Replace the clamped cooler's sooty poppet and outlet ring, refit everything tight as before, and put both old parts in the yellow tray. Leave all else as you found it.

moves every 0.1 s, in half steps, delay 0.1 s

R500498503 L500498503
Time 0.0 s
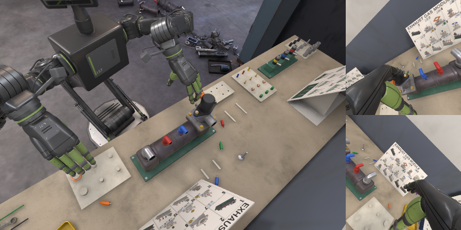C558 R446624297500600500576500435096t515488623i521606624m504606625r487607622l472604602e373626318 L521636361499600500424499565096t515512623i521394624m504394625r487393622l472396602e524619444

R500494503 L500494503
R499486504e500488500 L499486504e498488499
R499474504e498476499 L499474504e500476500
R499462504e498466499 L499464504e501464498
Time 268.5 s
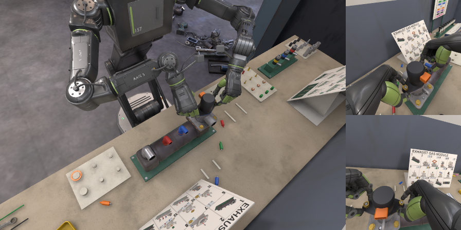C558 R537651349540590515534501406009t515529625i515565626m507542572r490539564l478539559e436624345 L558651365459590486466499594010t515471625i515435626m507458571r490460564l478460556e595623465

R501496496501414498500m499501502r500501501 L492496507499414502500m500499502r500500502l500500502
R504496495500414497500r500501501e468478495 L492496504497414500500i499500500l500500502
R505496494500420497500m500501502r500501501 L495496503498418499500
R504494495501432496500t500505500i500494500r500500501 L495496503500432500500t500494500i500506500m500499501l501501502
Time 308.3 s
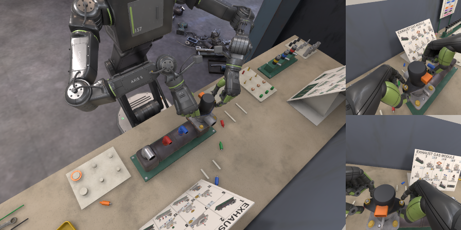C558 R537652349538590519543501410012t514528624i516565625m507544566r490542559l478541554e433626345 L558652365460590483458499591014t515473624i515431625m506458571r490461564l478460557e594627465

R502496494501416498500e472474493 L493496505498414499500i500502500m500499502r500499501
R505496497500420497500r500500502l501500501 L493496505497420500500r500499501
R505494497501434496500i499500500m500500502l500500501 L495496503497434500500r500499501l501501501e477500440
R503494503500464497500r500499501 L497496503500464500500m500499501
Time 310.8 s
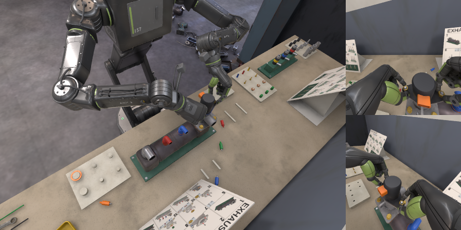C558 R537651348518590539591500458001t515536624i516560625m506544572r490540563l478539557e432622344 L557651365481590460409500542004t515467624i516440625m507457574r491459565l479461559e589629453

Rt501506498m500500497r500500497l501501498 Lt500492498l501500497
Rm500500497l500500498 Lm500500497r499500497l501500497
R497502503502512501500m500500497r500500497l500500498 L499500502500512500500i501506498m500500497r499500497l501499498
R496502505502542501500m500500497r500501497l500500498e492524507 L501500498501542498500m500500497l500500498
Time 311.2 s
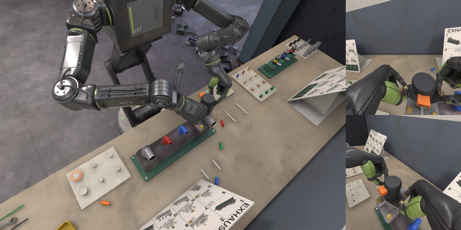C558 R537651348520590539590500455001t515536624i516560625m507544568r490540560l479540554e431622344 L557651365480590461411500545002t515465624i516441625m507456570r490460562l479461556e590629454

R494504508500570503500e500554516 L504502498501570498500m500500497r500500497l500500498
R494504508499584502500m500500497l500501499e516558518 L505502497502584501500
R494504508499584502500t502505499i501495499m500500498r500501499 L504500495500582503500t500495499i501505499m500500498
R495502503500556500500t501502500i500498500m500501500r500501500 L503498497497554500500t500498500i500502500m499500500r500500501
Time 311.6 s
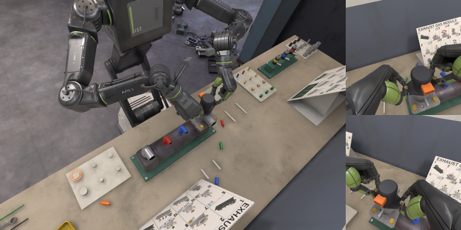C558 R537652349537590523552500415001t515536624i516561625m507544565r490541558l478541553e434632347 L558651365462590479449499586002t516465624i516441625m507456567r490460559l479461554e595625464

R497500500500522500500t500499500i500500499m500500502r500499501l500499501 L500500500497520500500t500501500i500499500m500500501l500500501
Rt500497500i500502500r500499501 L497500500500504500500t500503500i500497500
Rt500495500i500505500 Lt500505500i500495500
Rt500493500i499506500m500499503r500500502l500500502
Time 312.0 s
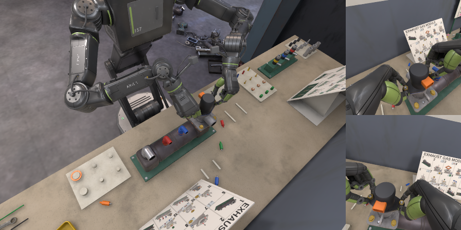C558 R537652349539590519543500410005t515534624i516563625m507544567r490540559l478540554e435633348 L558651364460590482457499590006t516468624i516438625m507456568r490460560l478461555e595625465

Rt500492500i499503500m500498504r500499503l501499503 Li499497500m500500501r500500501l501500501
Rr500498503 Lt499502500i499498500m500501503r500500502l500500502
Rt501498500m500500502r500500502l501499503 Lm500500505r500499503l500500503
Rm500500502r500500502 Lr500499503
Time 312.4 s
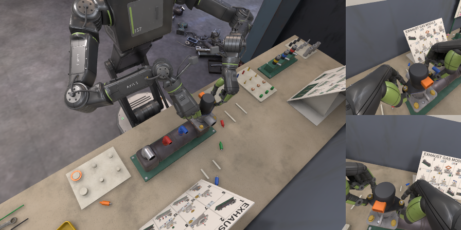C558 R537652349539590519543500410013t515526624i515566625m507542570r490539562l479539557e435633348 L558651364460590482457500590011t515471624i515434625m507457571r490460562l478461556e595625465

R499498502500498500500r500500502 L499498502500498500500t500501500r500500502
R500498500500478500500t500501500m499500502r500500502l500500501 L499498504500476500500m499500502r500500502l500500502
R501498498501452498500 L496498505500452500500
R500496497501440498500m500501501r500501501l500501501 L493496505498442499500r500500502l501500501
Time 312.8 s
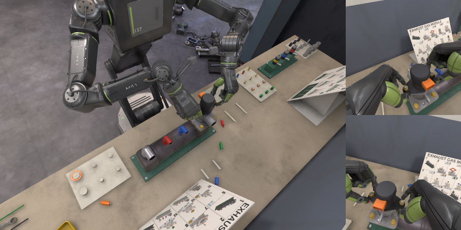C558 R537652349535590526559501419012t515527624i515566625m506542573r490539565l479538559e433632347 L558651365464590475441499581012t515472624i515434625m506457574r490459565l478461559e594626464

R501496496500440497500m500501501r500501501 L493496505498440499500
R504496498500440497500m500501501 L493498505500438500500e481506451
R503496500498442499500m500501501 L493498505500440500500
R502496501498460499500m500501501 L496496502498462499500
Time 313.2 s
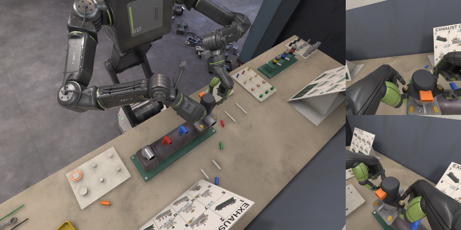C558 R537652348521590539588500453013t515527624i515567625m506543573r490540566l479539559e432629346 L557651365479590461412500547012t515472624i515434625m506457574r490459566l479461559e590628455

L497498503500486500500
hold
R501498506500500500500
hold
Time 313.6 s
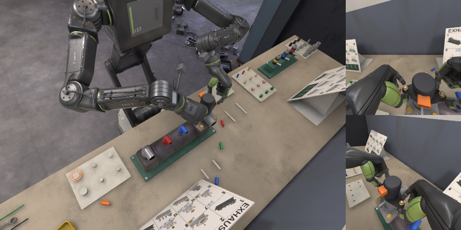C558 R537652348518590540591500459013t515527624i515567625m506544574r490540566l479539559e433629346 L557651365482590460409500541012t515472624i515434625m506457574r490459566l479461559e589628453

hold
R499500502
hold
R497500503500504500500t500499501i500499500 L499498502500504500500t500499500i500501500
R496500502499522502500t500503500i501495499m500500499 L500498500500530500500
